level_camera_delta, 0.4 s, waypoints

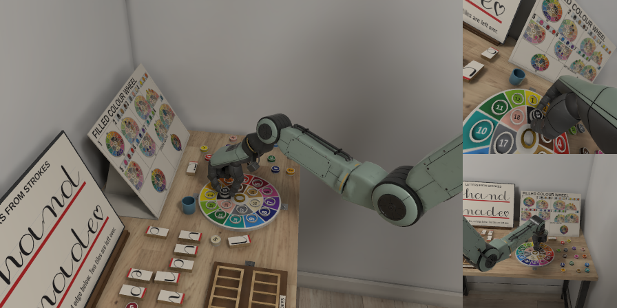R -2 783 907, 0 100 0, -90 0 44, 11, tips 20 36 148, 21 78 150, 8 54 76, -13 52 68. Base. Camera 815, 1 59 81, 100 -2 0

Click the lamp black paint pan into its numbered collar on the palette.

R501484501500500500507t500493500i499505500m500499503r500499503 B500500500
